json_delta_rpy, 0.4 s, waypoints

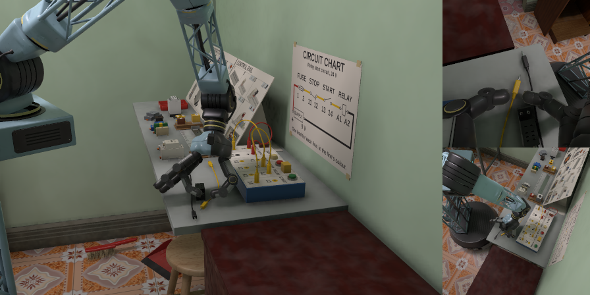R 432 -319 25, -43 -34 -84, -71 70 8, 20, tips 0 -23 158, 30 125 157, 0 20 160, -30 123 159. Camera -226 -1225 565, 58 74 -34, 79 -62 0

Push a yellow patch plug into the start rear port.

{"arm": {"position": {"x": 0.3, "y": -0.5, "z": -10.5}, "thumb": {"thumb_x": 0.0, "thumb_y": 0.1, "thumb_z": 0.1}, "index": {"index_x": 0.0, "index_y": -0.1, "index_z": 0.0}, "middle": {"middle_x": 0.0, "middle_y": 0.1, "middle_z": -0.1}, "ring": {"ring_x": 0.0, "ring_y": 2.0, "ring_z": -1.9}}}
